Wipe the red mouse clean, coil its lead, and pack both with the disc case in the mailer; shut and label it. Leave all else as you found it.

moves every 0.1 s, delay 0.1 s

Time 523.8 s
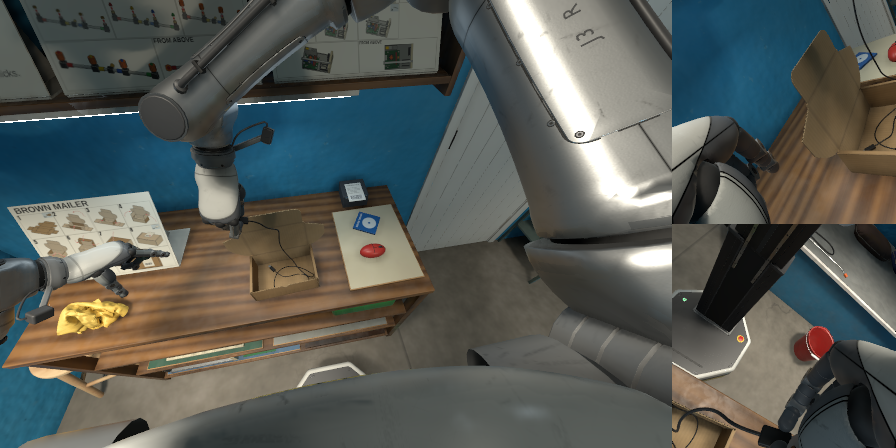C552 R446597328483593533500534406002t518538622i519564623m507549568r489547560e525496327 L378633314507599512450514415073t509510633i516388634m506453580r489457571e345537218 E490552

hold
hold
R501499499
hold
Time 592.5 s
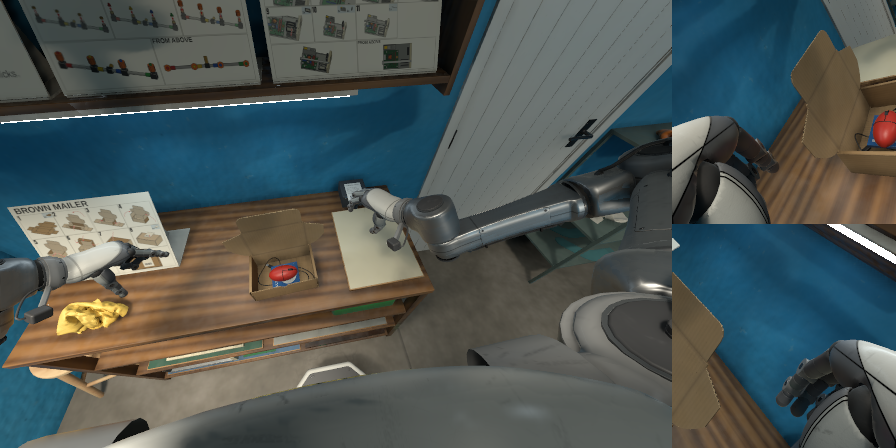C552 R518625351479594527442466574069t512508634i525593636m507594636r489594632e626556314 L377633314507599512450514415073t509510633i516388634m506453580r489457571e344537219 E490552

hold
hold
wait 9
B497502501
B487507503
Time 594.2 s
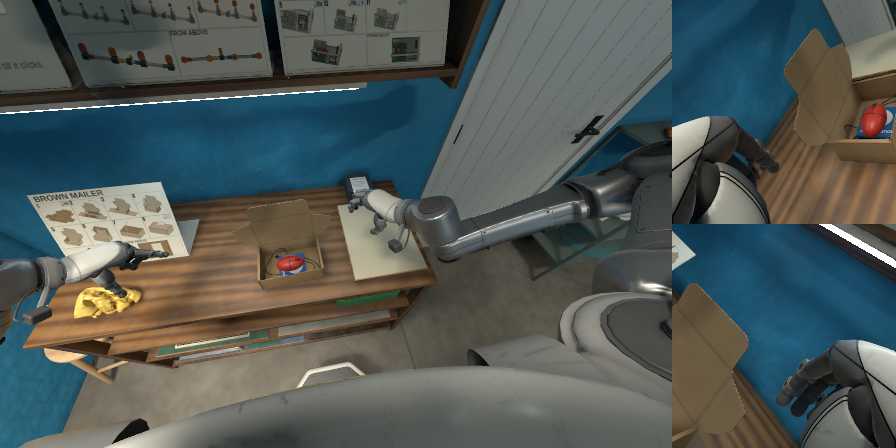C553 R518625349479594526442466575069t512508634i525593636m507594636r489594632e627555313 L377633313507599512449514415073t509510633i516388634m506453580r489457571e344536219 E490552

B451526512
B458523511
B467518509
B480511505
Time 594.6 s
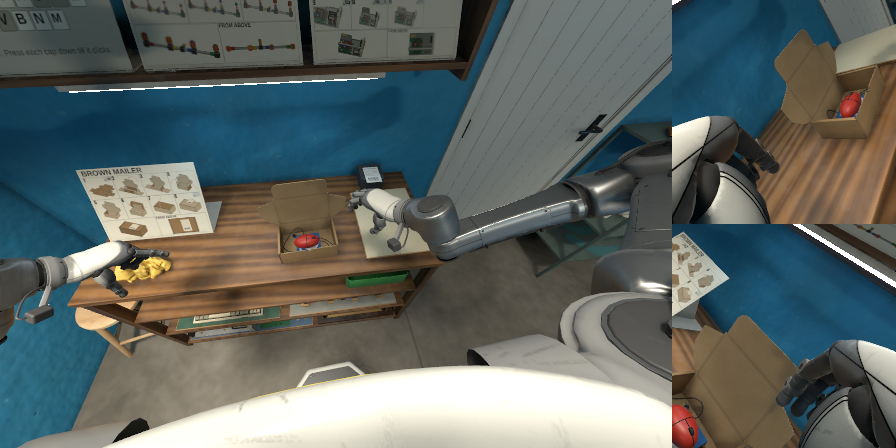C552 R519625352479594527442466574069t512508634i525593636m507594636r489594632e628556317 L377633315507599513450515415073t509510633i516388634m506453580r489457571e346537223 E490552

hold
hold
hold
hold
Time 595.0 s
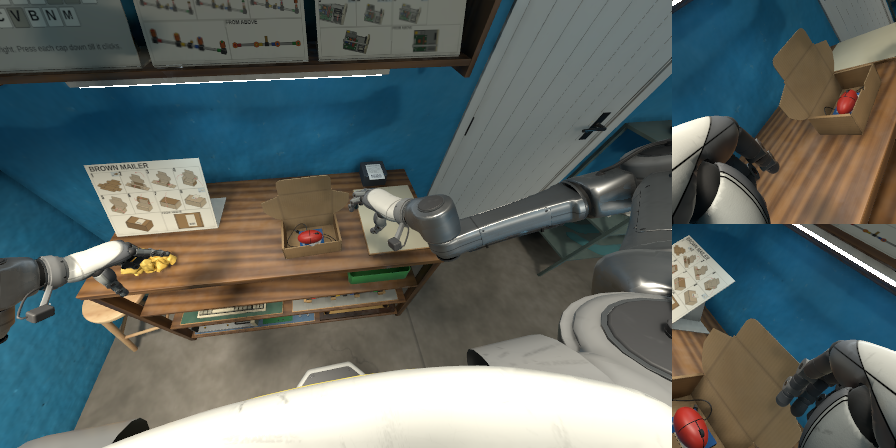C552 R519626351479594527442466574069t512508634i525593636m507594636r489594632e627556313 L377633314507599512450514415073t509510633i516388634m506453580r489457571e344537219 E490552

hold
hold
hold
hold
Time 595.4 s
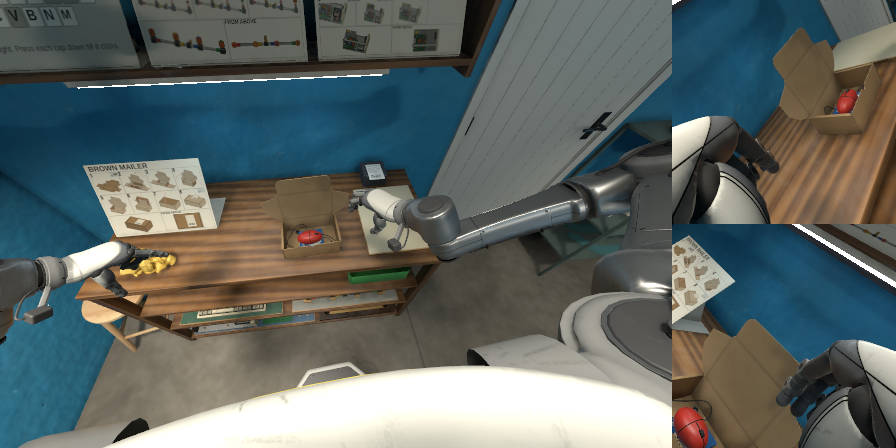C552 R519625351479594527442466574069t512508634i525593636m507594636r489594632e627556314 L377633314507599512450514415073t509510633i516388634m506453580r489457571e344537219 E490552

hold
hold
hold
R501500498 L501500497
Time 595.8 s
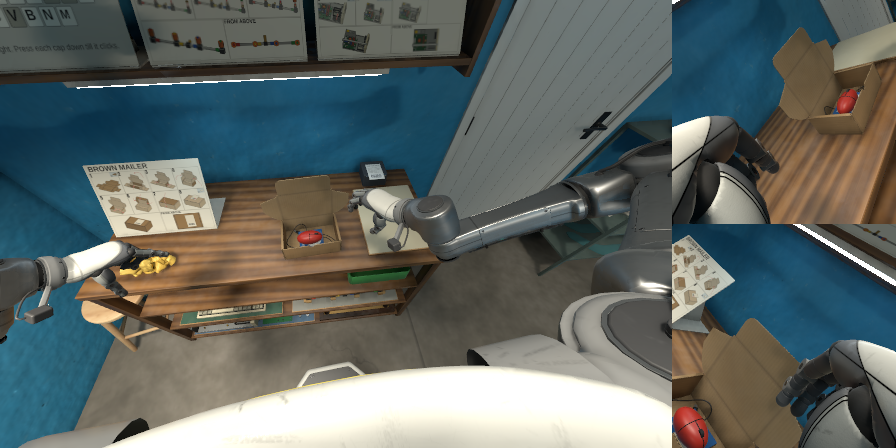C552 R518625351479594527442466574069t512508634i525593636m507594636r489594632e626556313 L377633314507599512450514415073t509510633i516388634m506453580r489457571e344537218 E490552

R501504498e499505501 L501504497e500506501
R501511499e499512501 L501510498e500512501
R501518499e500519501 L500517499e500519501
R501523500e499524500 L500523499e500524501
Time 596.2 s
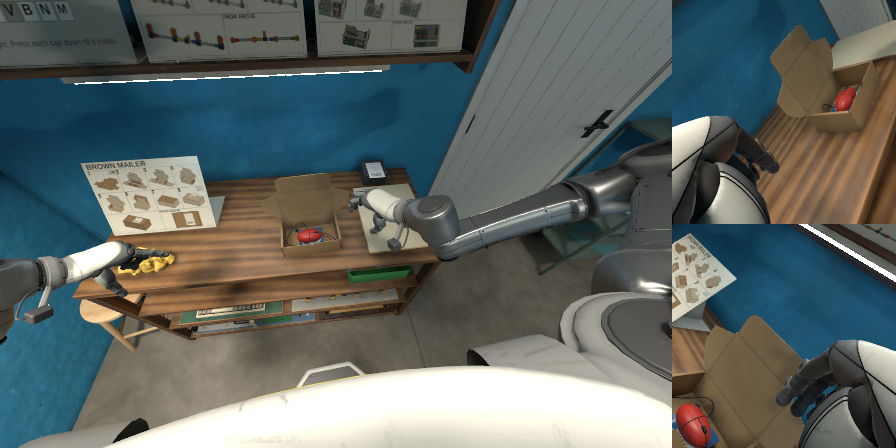C552 R519625351479594527442466574069t512508634i525593636m507594636r489594632e626555314 L377633314507599512450514415073t509510633i516388634m506453580r489457571e344536219 E490552

R501527499e499527500 L501527498e499529501
R501524499e499524501 L501524498e499526501
R501522499e499523501 L501522498e499523501
R501521498e499522501 L501520498e500522501
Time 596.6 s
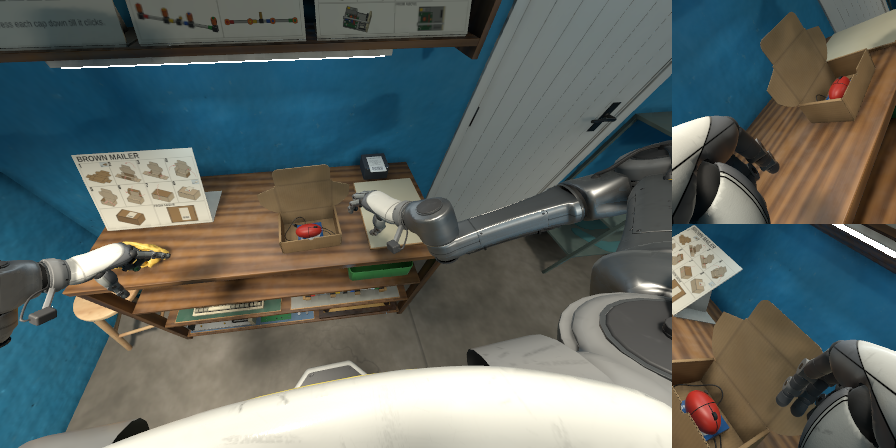C552 R519627351479594527442466574069t512508634i525593636m507594636r489594632e626556313 L377635314507599512450514415073t509510633i516388634m506453580r489457571e344537219 E490552

R501521499e499522501 L501521498e500522501
R501521499e500522501 L501521498e500522501
R501521499e500522500 L501521499e500523501
R501521499e500523500 L500521499e500524501
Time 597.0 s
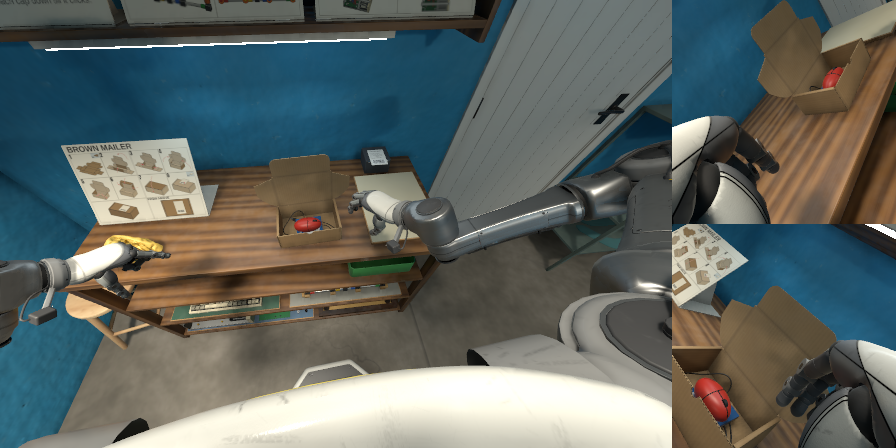C552 R519627351479594527442466574069t512508634i525593636m507594636r489594632e626556314 L377635314507599512450514415073t509510633i516388634m506453580r489457571e344537219 E490552

R501520499e500521501 L500520498e500522501
R501515499e500517501 L501515498e501517500
R501507499 L501507498
hold
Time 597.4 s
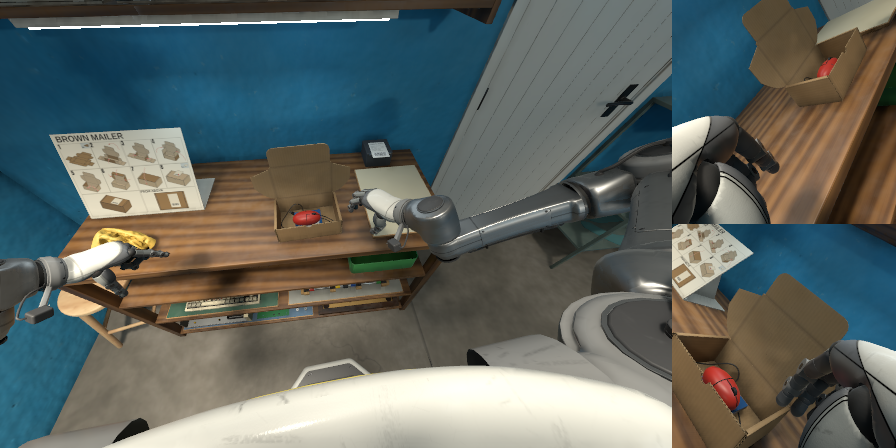C552 R519625351479594527442466574069t512508634i525593636m507594636r489594632e626555314 L377633314507599512450514415073t509510633i516388634m506453580r489457571e344536219 E490552

hold
hold
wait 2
E501499
E514487
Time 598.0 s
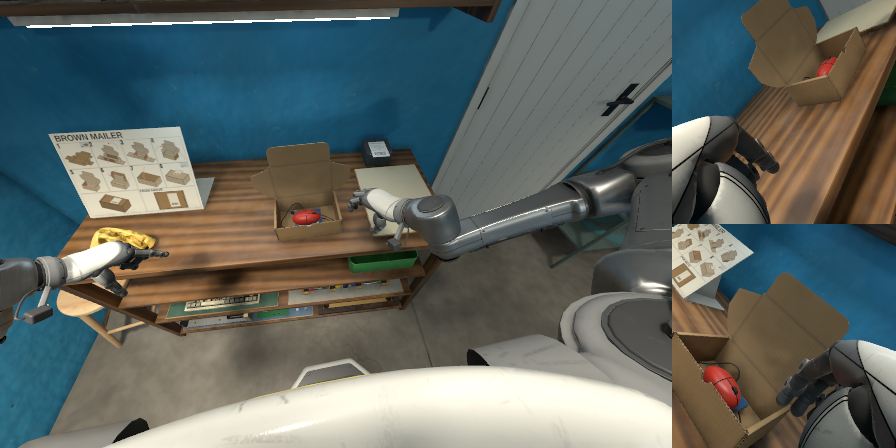C552 R519625351479594527442466574069t512508634i525593636m507594636r489594632e626556314 L377633314507599512450514415073t509510633i516388634m506453580r489457571e344537219 E490552

E533471
E545461
E538468
hold
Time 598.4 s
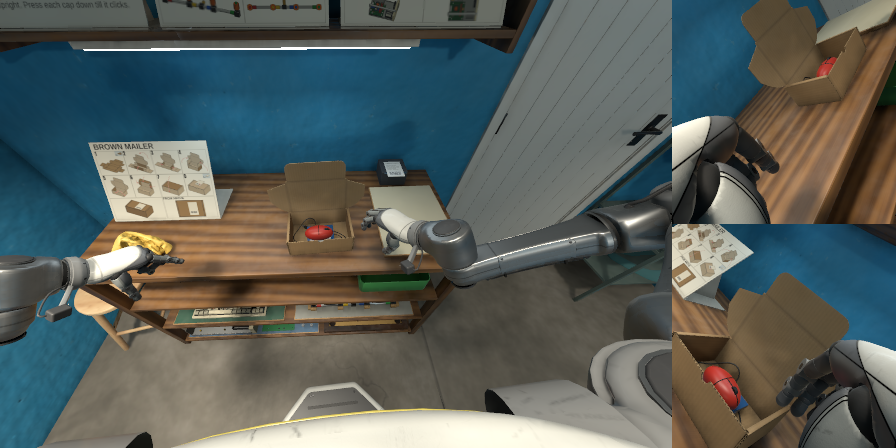C547 R531627347482594529450466580069t512508634i525593636m507594636r489594632e634557299 L386635325508599512441514420073t509510633i516388634m506453580r489457571e343538233 E496547

hold
hold
hold
hold
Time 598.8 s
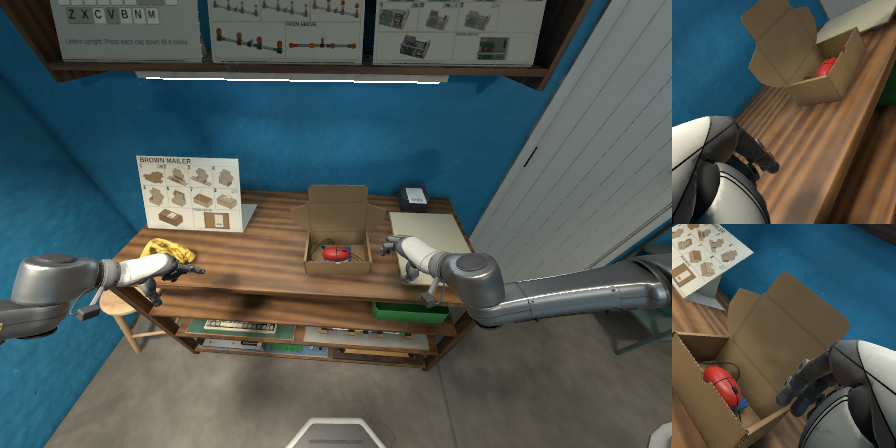C543 R540628343484594530457466584069t512508634i525593636m507594636r489594632e639559287 L394636333509599511435514425073t509510633i516388634m506453580r489457571e344540245 E501543

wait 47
Rt501503500i500504500m500501500
Rt504525502i501517497m500511501r500505500
Rt510556495i502542486m499536498r498518499
Rt515578479i503549476m499558485r496538492
Rt515572466i502536478m498552479r493551478
Rt510544472i501517486r495535482
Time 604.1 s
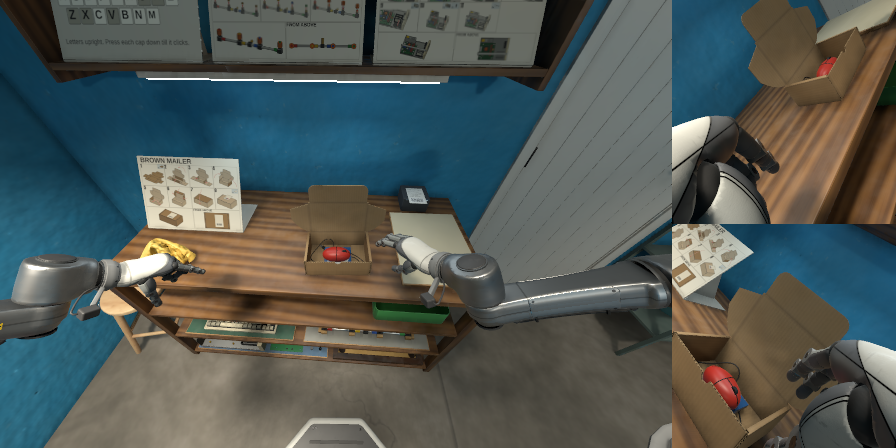C543 R540628343484594530457466584057t520558632i527633624m506630634r487614630e639559287 L394636333509599511435514425073t509510633i516388634m506453580r489457571e344540245 E501543

Rt504518485i501510491m499511490r496522483
Rt502506494m500508492r498510491
Rt501504496i500504495r499506494
Ri500501498r500503497
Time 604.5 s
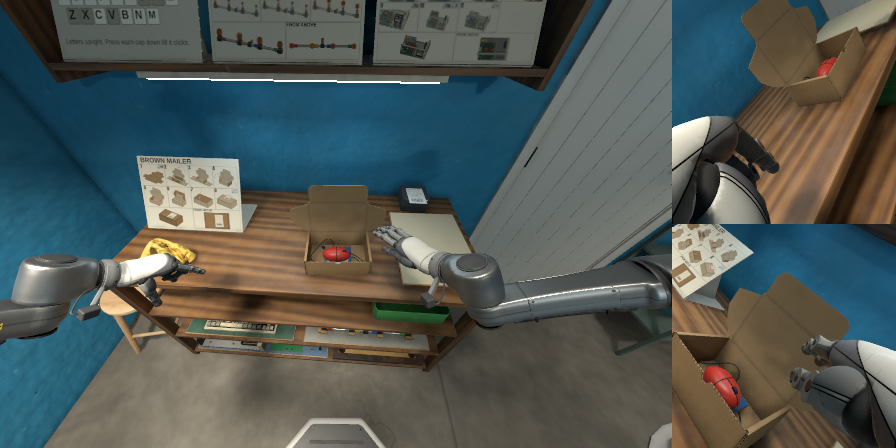C543 R540628343484594530457466584039t530602605i529654606m505662614r481654608e639559287 L394636333509599511435514425073t509510633i516388634m506453580r489457571e344540245 E501543

hold
hold
hold
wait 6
R488484509505496511500
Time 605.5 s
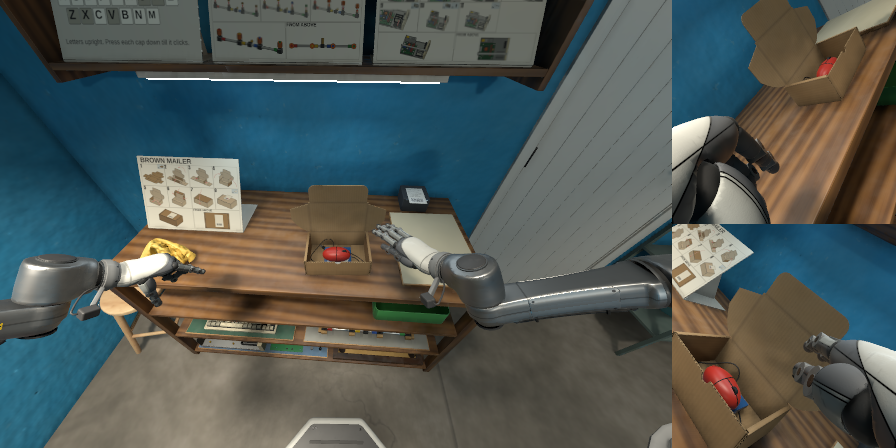C543 R540628343484594530457466584039t530605601i529655605m505666610r481657605e639559287 L394636333509599511435514425073t509510633i516388634m506453580r489457571e344540245 E501543

R476468518509491523500
R472463521510489527500
R471467521509490524500
R468472522505495508500
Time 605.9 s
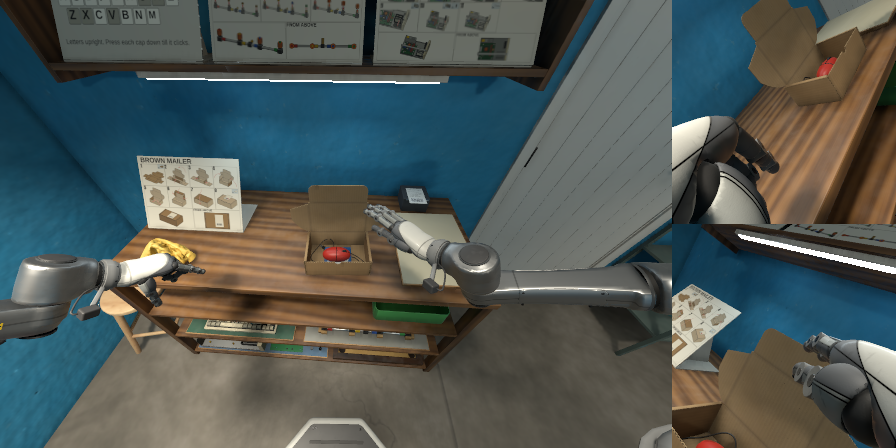C543 R529615351455581537460445573039t530605601i529655604m505666610r481657605e640565284 L394636333509599511435514425073t509510633i516388634m506453580r489457571e344540245 E501543

R465477523500500491500e470479549
R462483525497503479500e457456563
R465491527496504476500e449449562
R474497533498503483500e455465546
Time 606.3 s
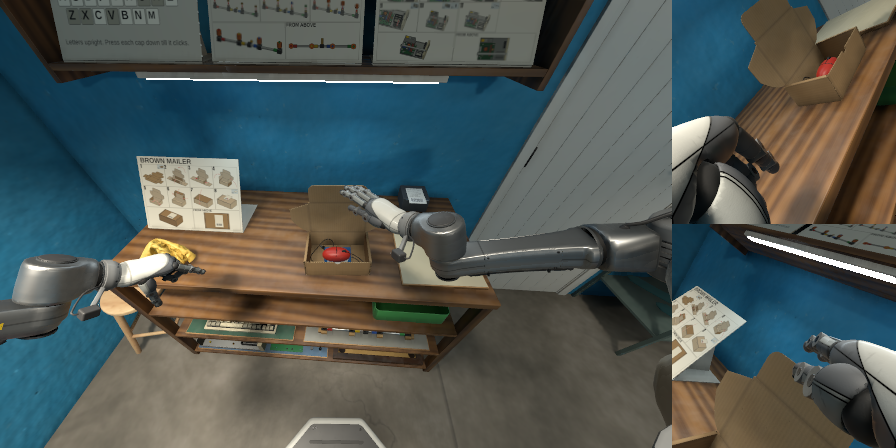C543 R514608362466587535453452574039t530605601i529655604m505666610r481657605e629561300 L394636333509599511435514425073t509510633i516388634m506453580r489457571e344540245 E501543

R481503539e466489529
R486506543e472503522
R488510542e473509519
R492514527
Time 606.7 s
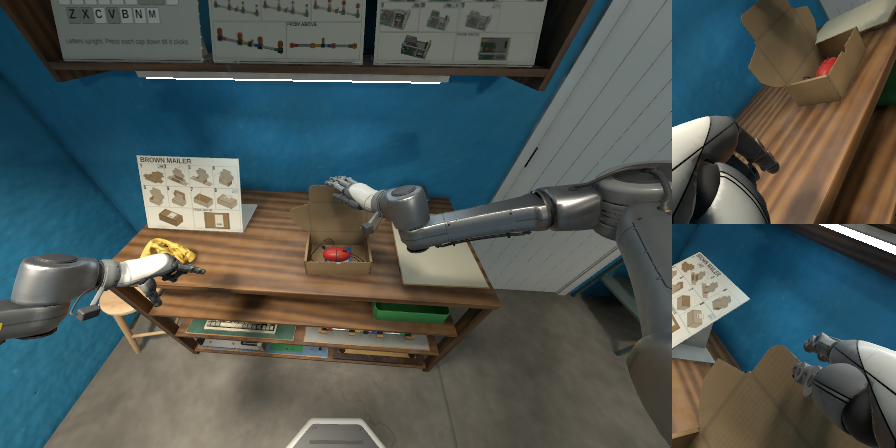C543 R507610379476591534449458576039t530605601i529655604m505666610r481657605e614552315 L394636333509599511435514425073t509510633i516388634m506453580r489457571e344539245 E501543

R496517509
R499517488
R501511476
R502512471
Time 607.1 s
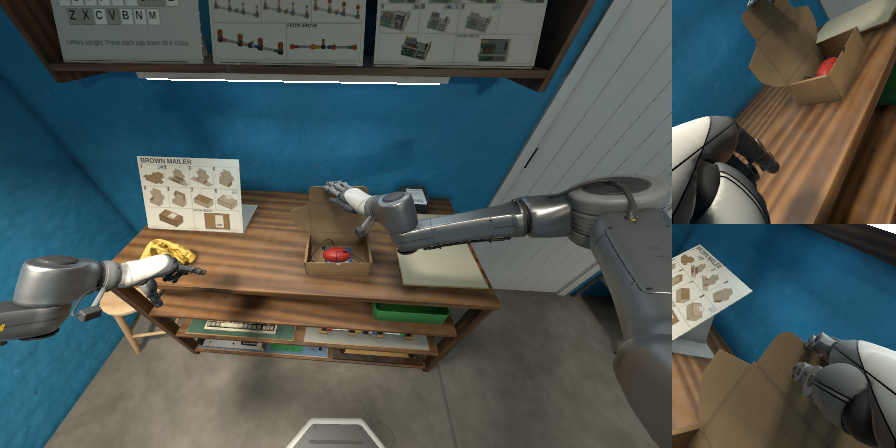C544 R505618381476591535449458575039t530605601i529655604m505666609r481657605e611559317 L394637332509599511435514425073t509510633i516388634m506453580r489457571e344540244 E501543

R502517473e503515496
R501524477r500498502e501517497
R502531482i500499502m499496505
R508536489i500499502m499495506r500496506
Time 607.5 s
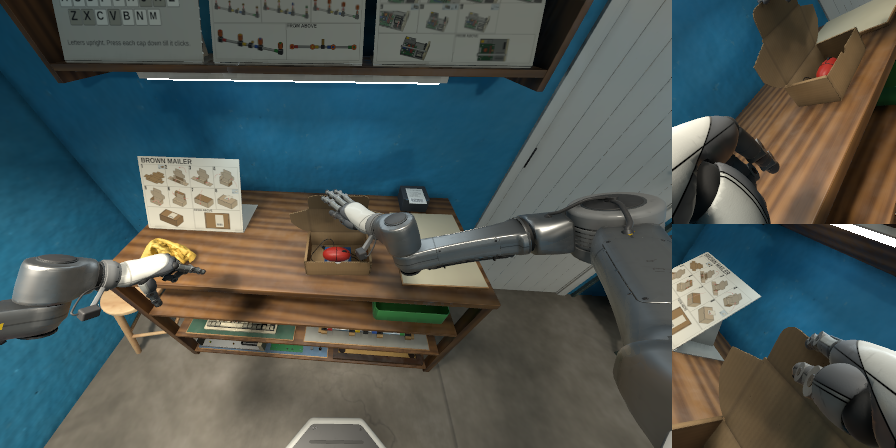C543 R504622371475589539450454573043t530605601i529658601m505672602r481662598e613566315 L394636333509599511435514425073t509510633i516388634m506453580r489457571e344540246 E501543

R513540497i500497504r500492511
R511537504i499498502m498493508r499492510e499515496
R506530503i499499501m499494507r499495506e496512499
R502518486m499494507
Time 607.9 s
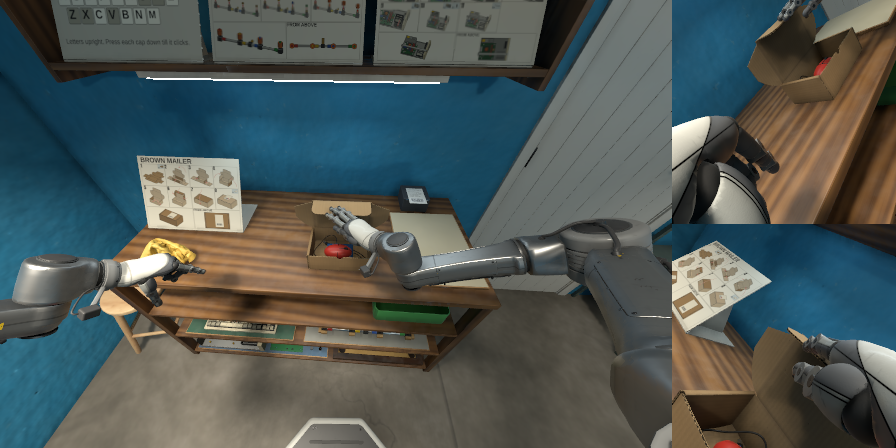C544 R508636370476590537449456574039t530605601i529654605m505667607r482658603e615576310 L394636333509599511435514425073t509510633i516388634m506453580r489457571e344540245 E501543

R502506468m499495506r498495505
R504500461m499495506r498495505
R508499463r499496504e510500492
R523500475m500500501r499497503e519494485
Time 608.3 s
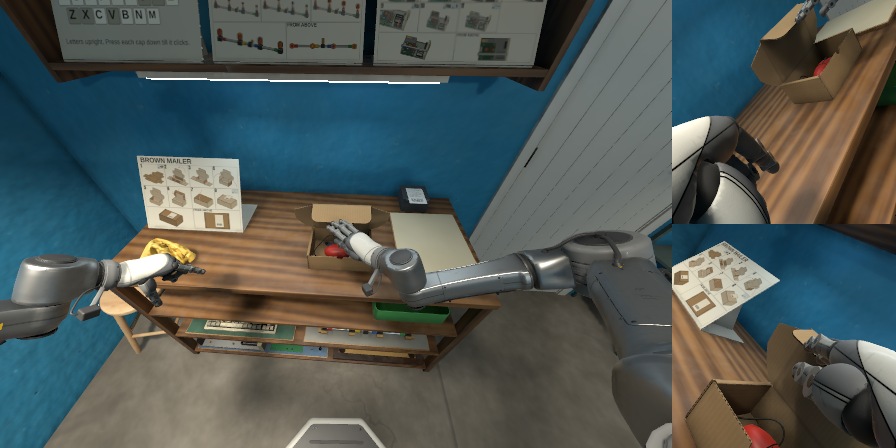C543 R508639357476590536450457575037t530605601i529655605m504661614r480654607e617580307 L394636333509599511435514425073t509510633i516388634m506453580r489457571e344540245 E501543

R538500487m501504496r500502498e529489476
R547501492m501504495r501503497e535486469
R550501494r501503497e534484467
R551501496e532483465
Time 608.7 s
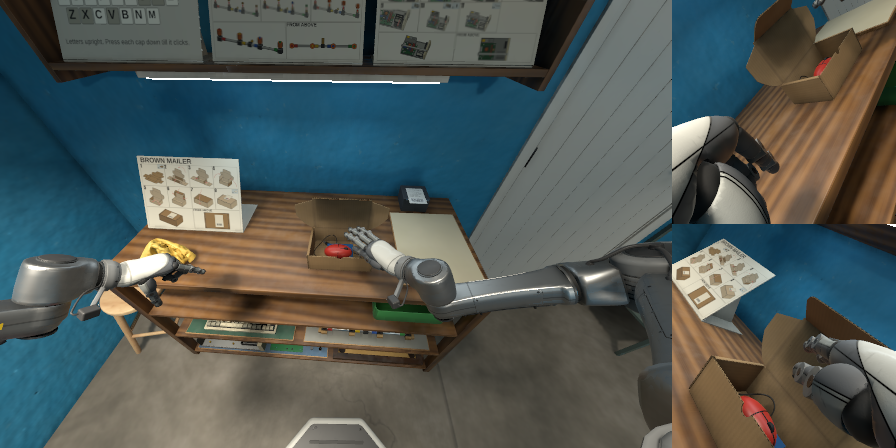C543 R524639351476591535450457575038t530605601i529655605m505664611r481655607e628577297 L394636333509599511435514425073t509510633i516388634m506453580r489457571e344540245 E501543

R551501496m500501499r500501499e528486463
R551501496e527487460
R551501496e523488461
R551501496e520490461
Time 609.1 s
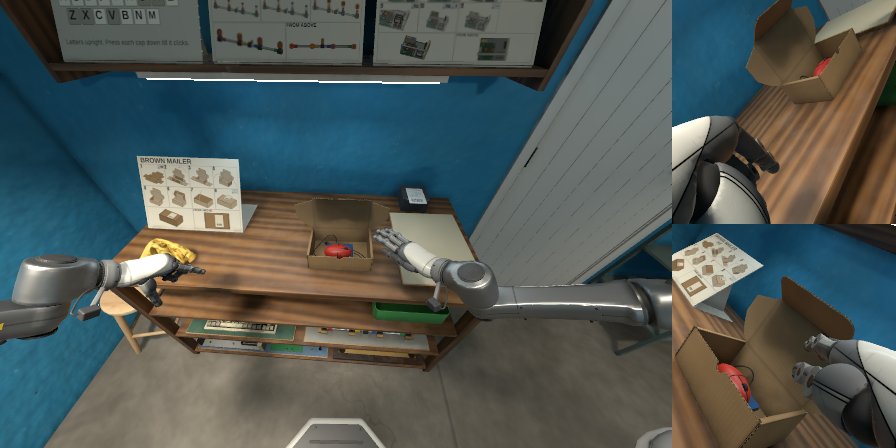C543 R546639350476591535449458575039t530605601i529655605m505666610r481657605e641570281 L394636333509599511435514425073t509510633i516388634m506453580r489457571e344540245 E501543

R547501496e516494463
R530501498
R511501499
hold
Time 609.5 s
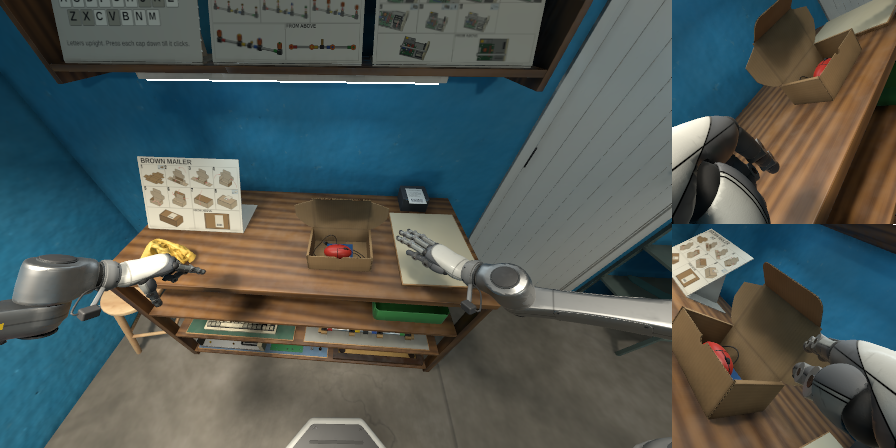C543 R561640349476591535449458575039t530605601i529655605m505666610r481657605e648567266 L394636333509599511435514425073t509510633i516388634m506453580r489457571e344540245 E501543

hold
hold
hold
R500499499
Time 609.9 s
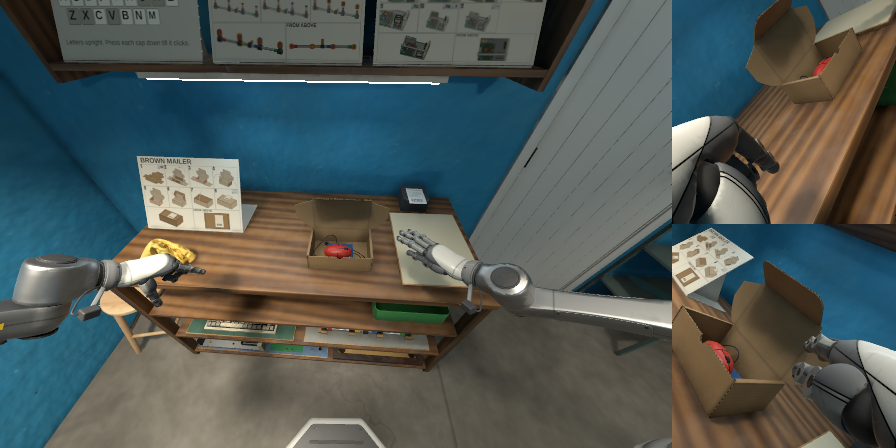C543 R561640349476591535450458575039t530605601i529655605m505666610r481657605e648567266 L394636333509599511435514425073t509510633i516388634m506453580r489457571e344540245 E501543

R499499500
hold
hold
hold
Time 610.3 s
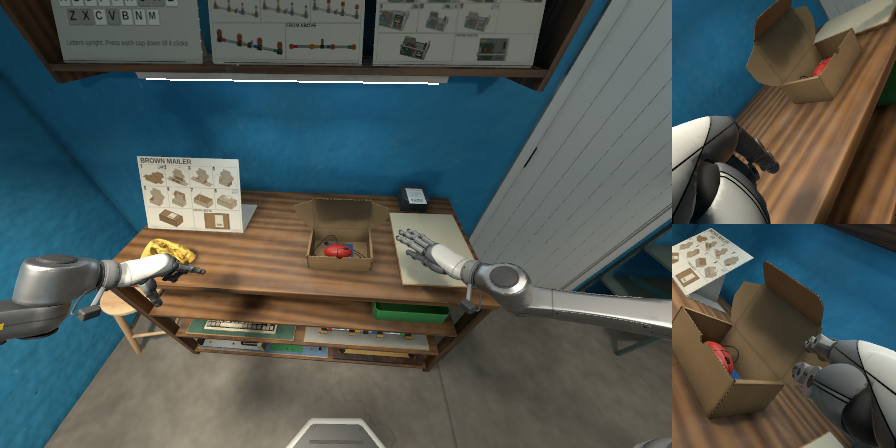C543 R561640349476591535450458575039t530605601i529655605m505666610r481657605e648567266 L394636333509599511435514425073t509510633i516388634m506453580r489457571e344540245 E501543

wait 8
Li500499500
Lt501490503i502491497m500500508r500500502
Lt508451504i505479490m498485537r500500520
Lt515415491i509465478m497436554r496468553
Lt519402468i510466475m498390525r493412548
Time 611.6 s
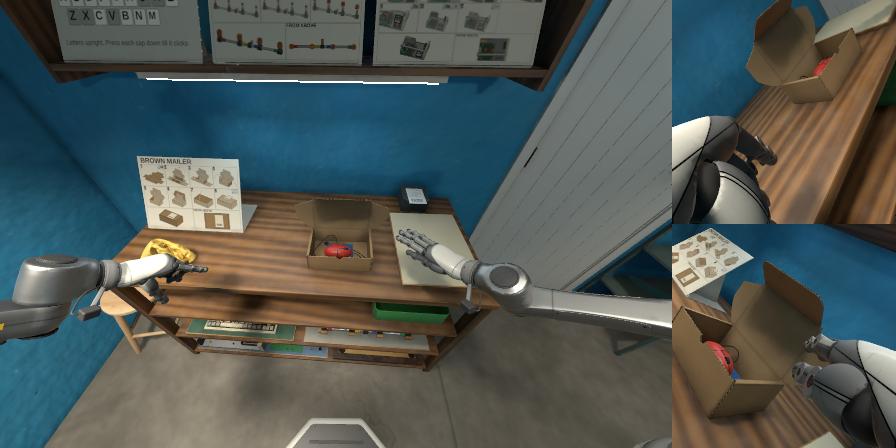C543 R561640349476591535450458575039t530605601i529655605m505666610r481657605e648567266 L394636333509599511435514425055t513483638i519375629m506448605r489458584e344540245 E501543

Li508479482m500403495r493392513
Lr496422484
Lt503489490i501497496m501485488
Lt501495494i500497496m500494495r499490491
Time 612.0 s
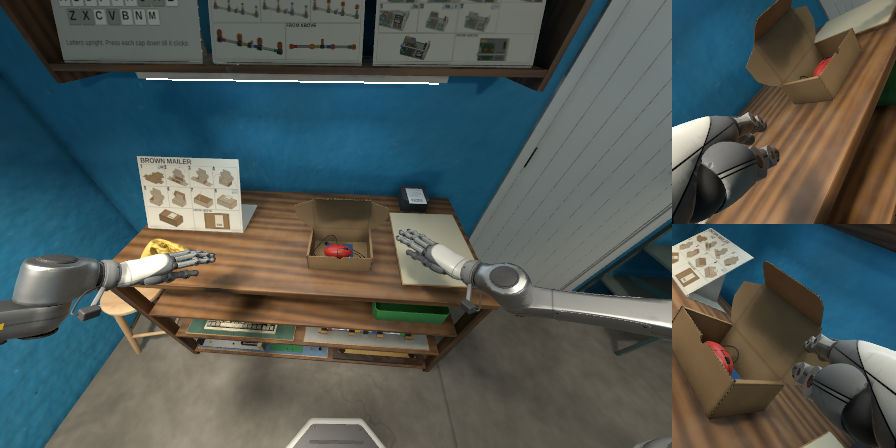C543 R561640349476591535450458575039t530605601i529655605m505666610r481657605e648567266 L394636333509599511435514425039t529400606i529348608m504341616r481351612e344540245 E501543

R499498501498501501500 L505499502501499498500i500497497m500496496r500494494
R496495510489502506500 L522499515506496488500m500496496
R493492519479502510500 L539499527510492479500
R490492523475502513500 L544500532511489475500
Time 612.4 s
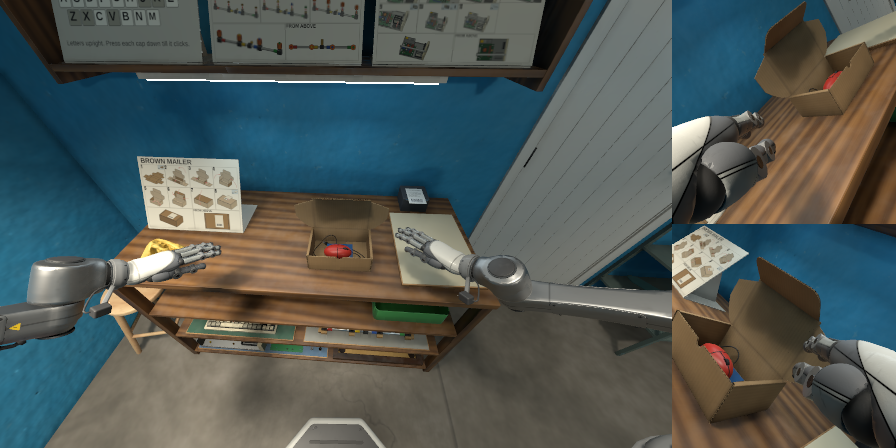C543 R559639352471592525453464581039t530605601i529655605m505666610r481657605e647566269 L400636338520597516440525424040t530396601i529345605m504335611r481343605e343546245 E501543

R490492523477503514500 L545500535512489474500
R491495521485506516500 L546500534513489474500
R492498519494510518500 L548500533513489474500
R493503515502512520500 L548501531512490475500
